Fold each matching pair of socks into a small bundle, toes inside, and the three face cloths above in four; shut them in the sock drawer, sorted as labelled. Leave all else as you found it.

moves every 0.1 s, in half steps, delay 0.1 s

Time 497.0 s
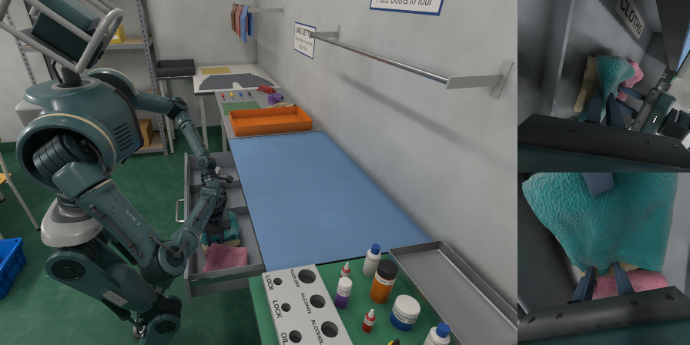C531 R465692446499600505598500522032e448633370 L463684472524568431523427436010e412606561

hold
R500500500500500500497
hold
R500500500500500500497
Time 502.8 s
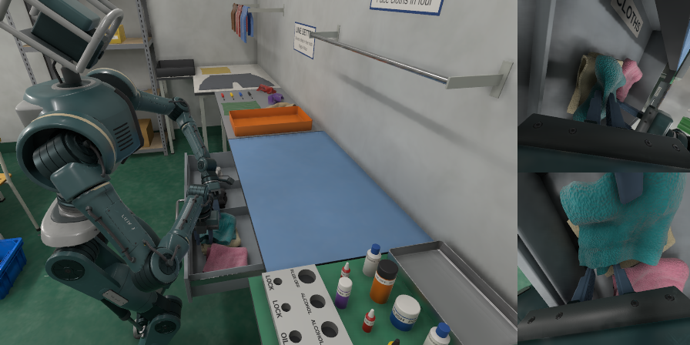C531 R456689444499600505600500509033e444635367 L464684468524568431523427436010e415606559

hold
hold
R502492498 L500500502
R504484499500498498500 L499500504
R507474497 L499500506
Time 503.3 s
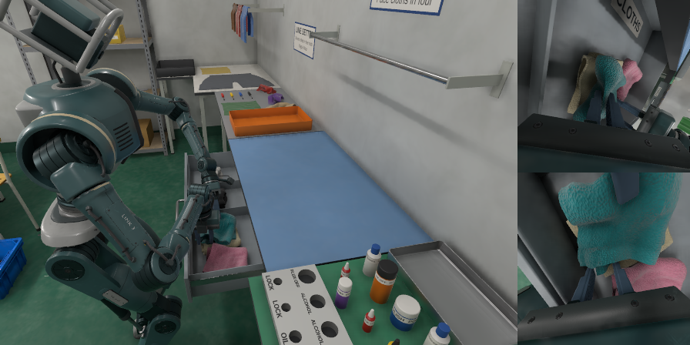C531 R457688444500600505600500509033e444635367 L464684468524568431523427436010e415606559

R507468495500498500500 L499500506
R510464494502498500500 L497500505
R510464492504496501500 L497500505
R508464490506496501500 L498500508
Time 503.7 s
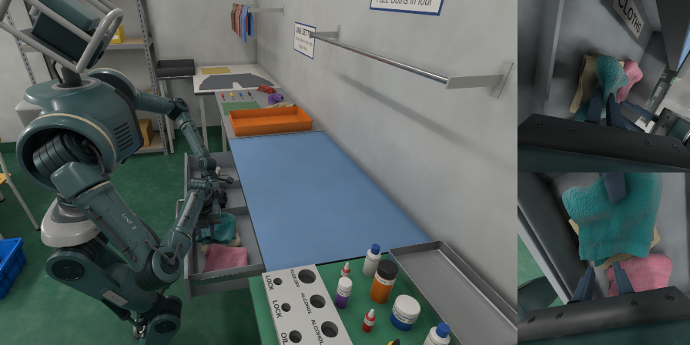C531 R458681443500600506599499511033e446633366 L463684470524568431523427436010e414606560

R509462488506498501500 L498500508
R509462486508498502500 L498500508
R512464484508498502500 L498498508
R510468484508498502500 L500498508
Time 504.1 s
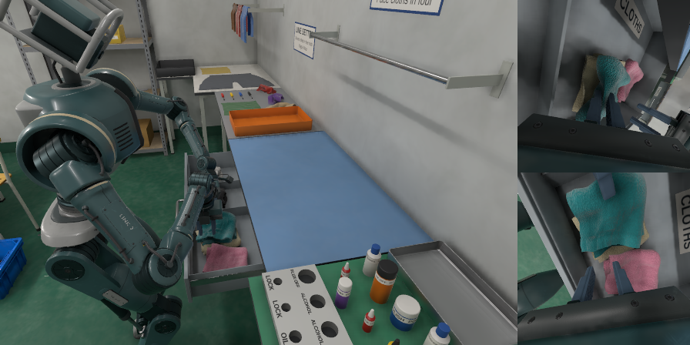C531 R460673440499599512599500513033e447630361 L463684471524568431523427436010e413606561

R509470486508498502500 L498500508
R507476487506498501500
R506482491504498499500 L499500504
R503490495
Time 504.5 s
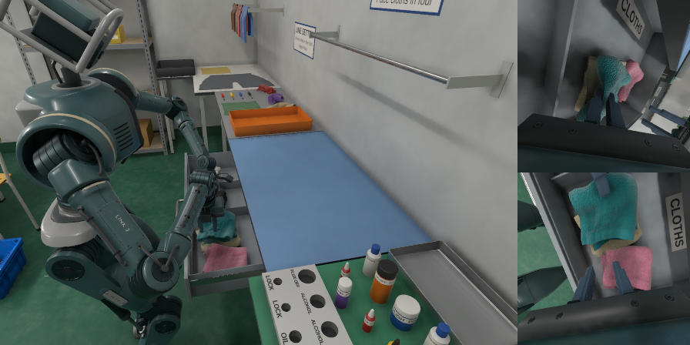C531 R462667437498599516599500515033e447627356 L463684472524568431523427436010e411606561

R502496498502500500500
hold
hold
hold
